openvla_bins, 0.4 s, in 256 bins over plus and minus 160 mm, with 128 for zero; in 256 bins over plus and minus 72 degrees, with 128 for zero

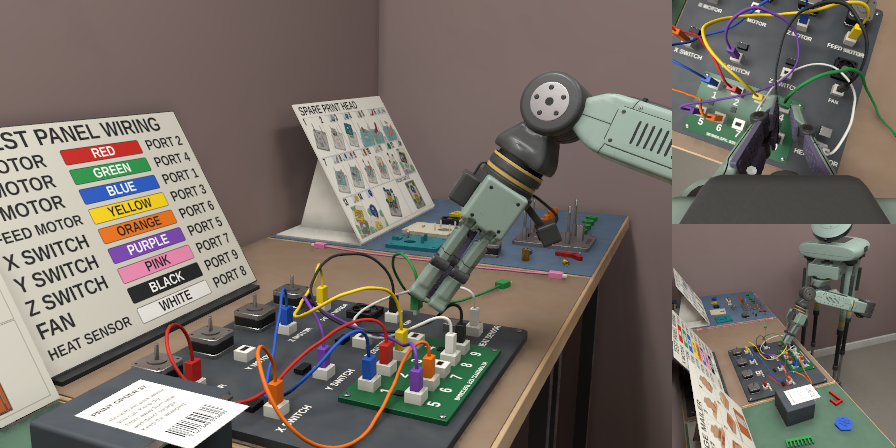R 114 74 867, -52 81 25, 15 -21 97, 15. Base. Camera 1199, 0 -98 -22

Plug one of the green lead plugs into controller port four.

128 133 129 128 128 128 17 128 128 128
